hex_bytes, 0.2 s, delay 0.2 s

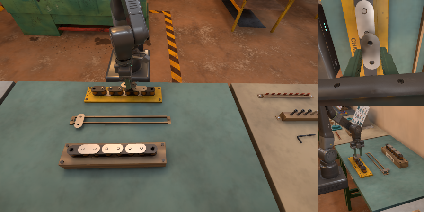R -116 531 521, 1 100 0, 4 0 -100, 32. Base. Camera 626, 4 80 60, 100 -5 0

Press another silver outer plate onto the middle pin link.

7D77FE82E800800800FFF800800800
